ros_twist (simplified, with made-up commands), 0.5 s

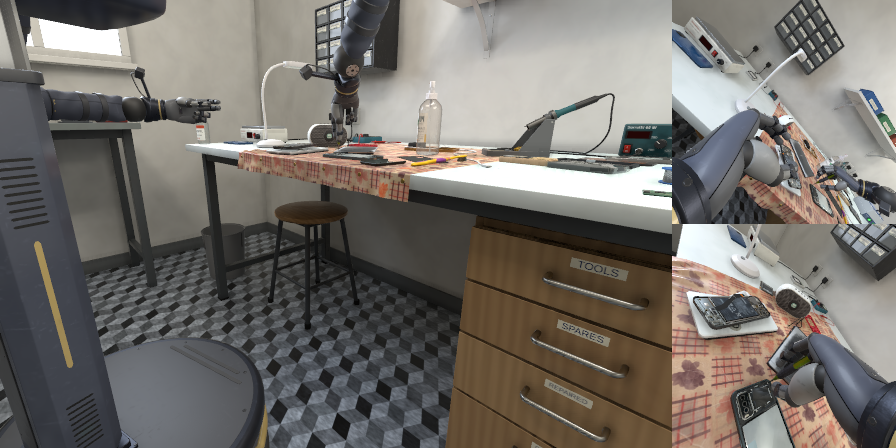R 582 -159 816, 14 9 -99, 81 56 16, 23, tips 15 28 124, 23 66 125, 7 66 125, -10 40 66, -21 40 59. L 470 230 905, 29 -96 0, -96 -29 0, 35, tips 15 -22 124, 24 -72 125, 6 -72 125, -10 -40 66, -22 -39 59. Base. Camera -283 -670 856, 82 49 -29, 52 -86 0

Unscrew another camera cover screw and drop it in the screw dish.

right_twist: {linear: {x: -0.003, y: 0.003, z: 0.000}, angular: {x: 0.01, y: 0.01, z: -1.57}}
right_gripper: {position: 0.023}
right_thumb: {thumb_x: 0.000, thumb_y: 0.000, thumb_z: 0.000}
right_index: {index_x: 0.000, index_y: 0.000, index_z: 0.000}
right_middle: {middle_x: 0.000, middle_y: 0.000, middle_z: 0.000}
right_ring: {ring_x: 0.000, ring_y: 0.000, ring_z: 0.000}
right_little: {little_x: -0.001, little_y: -0.002, little_z: 0.002}
left_twist: {linear: {x: 0.000, y: 0.000, z: 0.000}, angular: {x: 0.00, y: 0.00, z: 0.00}}
left_gripper: {position: 0.035}
left_thumb: {thumb_x: 0.000, thumb_y: 0.000, thumb_z: 0.000}
left_index: {index_x: 0.000, index_y: 0.000, index_z: 0.000}
left_middle: {middle_x: 0.000, middle_y: 0.000, middle_z: 0.000}
left_ring: {ring_x: 0.000, ring_y: 0.000, ring_z: 0.000}
left_little: {little_x: 0.000, little_y: 0.000, little_z: 0.000}
cmd_vel: {linear: {x: 0.000, y: 0.000}, angular: {z: 0.000}}
